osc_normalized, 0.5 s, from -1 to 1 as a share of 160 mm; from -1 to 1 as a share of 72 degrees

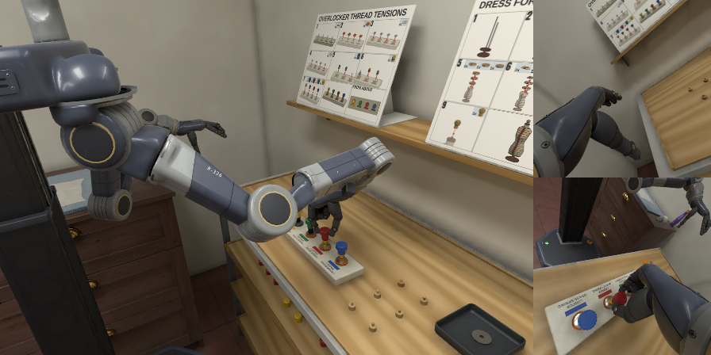R 519 -179 89, 0 0 -100, -59 81 0, 12, tips 16 27 124, 15 65 126, 6 45 63, -10 43 56, -22 42 51. L 399 351 202, 50 0 -87, -87 0 -50, 96, tips 15 12 123, 21 -106 124, 4 -106 125, -13 -107 122, -28 -104 102. Base. Camera 93 -819 589, 36 84 -41, 90 -43 -8

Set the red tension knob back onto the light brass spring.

[0.016, 0.008, -0.006, 0.000, -0.003, -0.238, 1.00, -0.001, 0.020, -0.001, 0.000, -0.020, -0.005, 0.000, 0.000, 0.000, 0.000, 0.000, -0.007, 0.000, 0.000, 0.000, 0.000, 0.000, 0.000, 0.000, 0.000, 0.000, -1.00, 0.000, 0.000, 0.000, 0.000, 0.000, 0.000, 0.000, 0.000, 0.000, 0.000, 0.000, 0.000, 0.000, 0.000, 0.000, 0.000, 0.000, 0.000]
